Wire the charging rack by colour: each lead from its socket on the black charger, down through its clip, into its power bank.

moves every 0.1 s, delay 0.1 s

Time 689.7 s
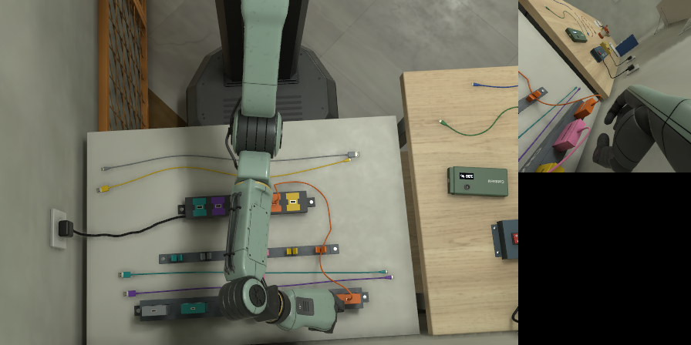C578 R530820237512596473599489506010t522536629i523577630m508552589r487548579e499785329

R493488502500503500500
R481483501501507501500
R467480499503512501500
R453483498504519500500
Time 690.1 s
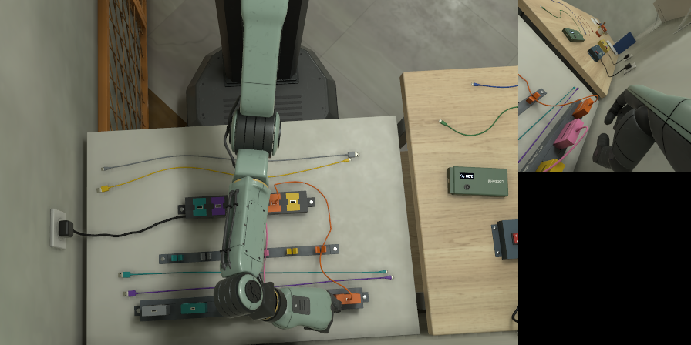C578 R522812237508596474599490494010t522536629i523577630m508552589r487548579e496786329

R445490498504523500500
R442499501505526500500
R442508504505527501500
R443516505504527501500
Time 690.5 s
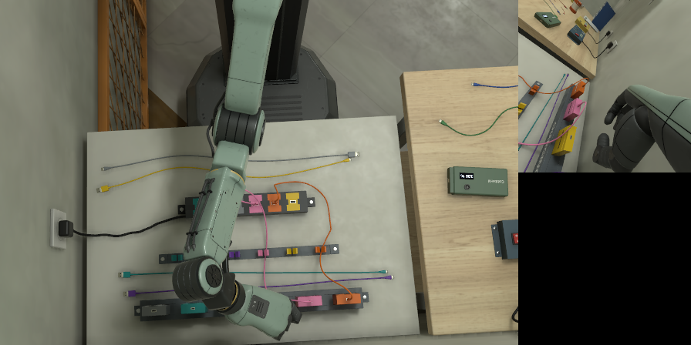C578 R499811237501598479592491461010t522536629i523577630m508552589r487548579e487789335

R444521506504527500500
R443522506504527500500
R442521506503526500500
R441516505502525501500
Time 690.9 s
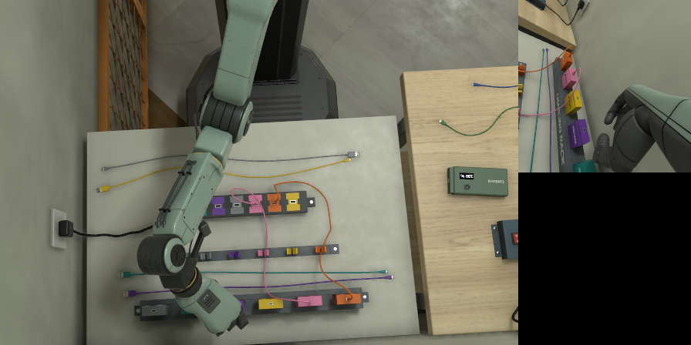C578 R473819240494599487568494427010t522536629i523577630m508552589r487548579e481794343

R441512505501524501500
R439508505501524500500
R439507506501525500500
R441510507501527501500
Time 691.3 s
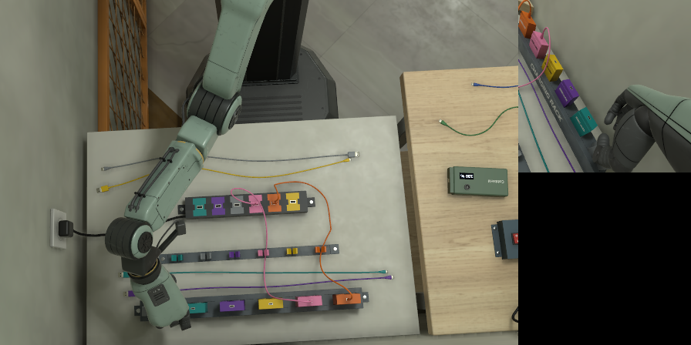C578 R443825244491599493532496405010t522536629i523577630m508552589r487548579e474794346

R447516508501527502500
R461528509502526503500
R477539509502524504500
R493545508502517505500
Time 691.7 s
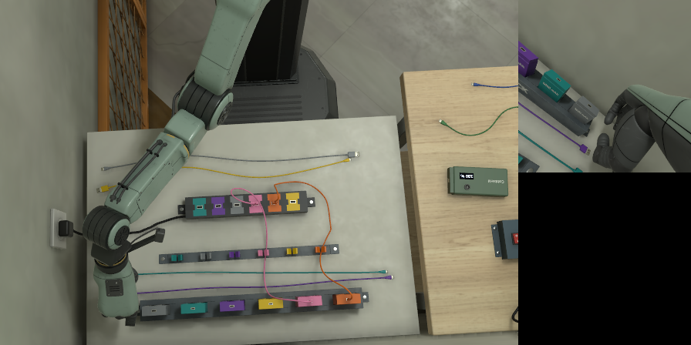C578 R425834248488599499496499400010t522536629i523577630m508552589r487548579e473797350

R503545505502510505500
R505535503501505504500
R503522501500502502500
R502510500
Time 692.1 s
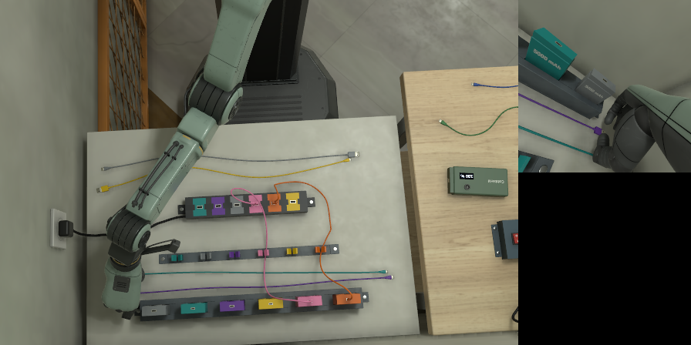C578 R425851250483599504482500402010t522536629i523577630m508552589r487548579e477800353

R501503500
hold
hold
R496502497
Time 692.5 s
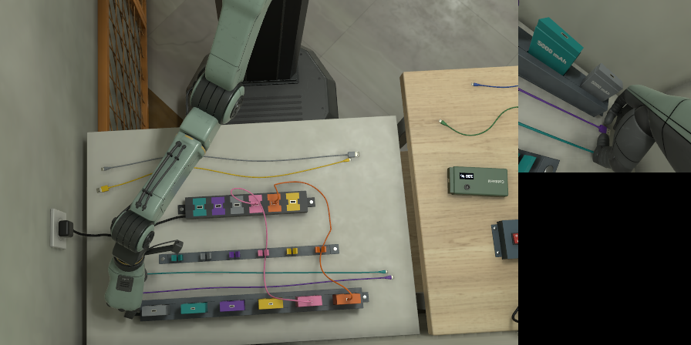C578 R425852250483599503482500402010t522536629i523577630m508552589r487548579e478800353

R491504495
R490506494
R491508494
R495508496
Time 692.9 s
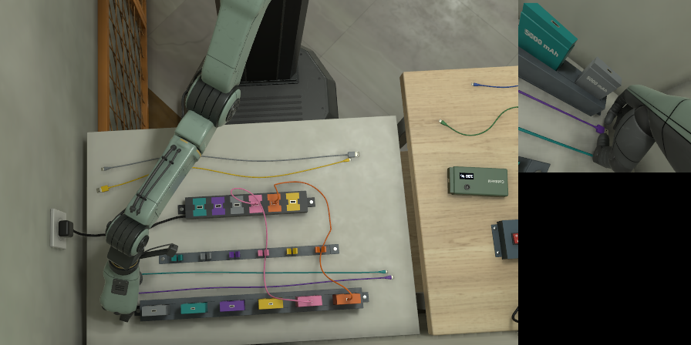C578 R421855247483599504482500402010t522536629i523577630m508552589r487548579e475797350

R499508499499501501500
R500507501
R500505501500500500500
hold
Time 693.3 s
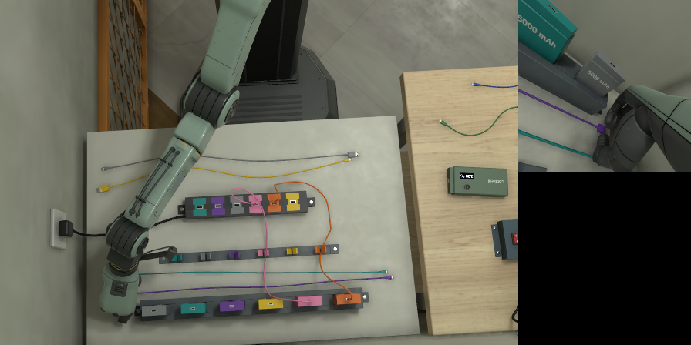C578 R421857247483598503481499402009t522536629i524577630m508552589r487548579e475797350

hold
Rt500501500i500499501
Rt500504500i500496501
hold
Rt500504500i500496501
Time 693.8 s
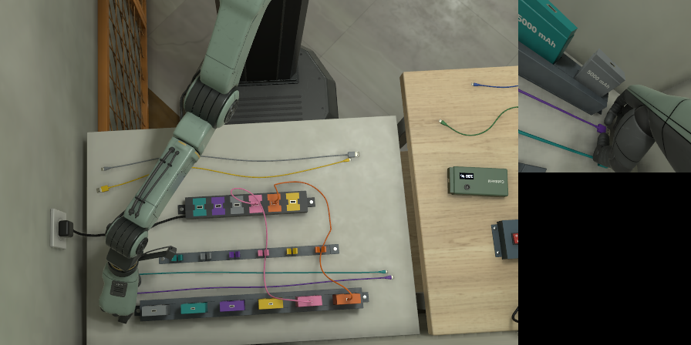C578 R421857247483598503481499402005t522538629i524573630m508552589r487548579e475797350

Ri500496501
Ri500496501
Rt500498500i500501501
Rt500501498i500499499m500500499r500500499
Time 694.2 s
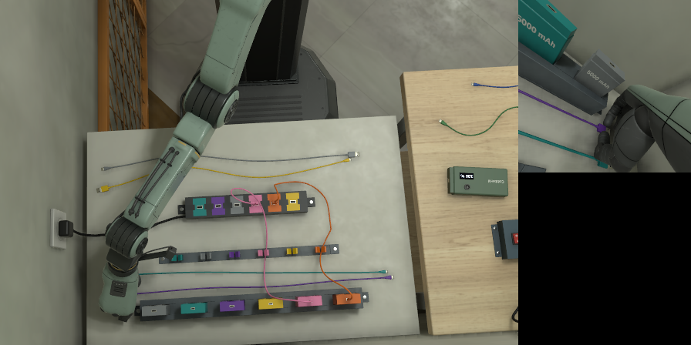C578 R421857247483598503481499402003t522539629i524571630m508552589r487548579e475797350

Rt501502498m500500497r500500497
Rt501504499i501497500m500500496
R501503501i500497500m500500496r500500497
Rt500502500m500500497r500501497
